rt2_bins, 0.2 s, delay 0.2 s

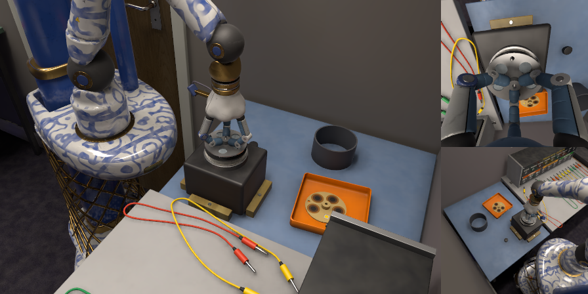R 386 154 918, 0 0 -100, 26 97 0, 16, tips 0 -17 131, 14 8 132, -14 7 132. Base. Camera 921 -311 1516, -58 49 -65, 65 76 -1

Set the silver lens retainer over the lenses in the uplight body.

0 128 128 128 128 128 128 213 128 126 128 131 129 128 125 130 128 128 128 128
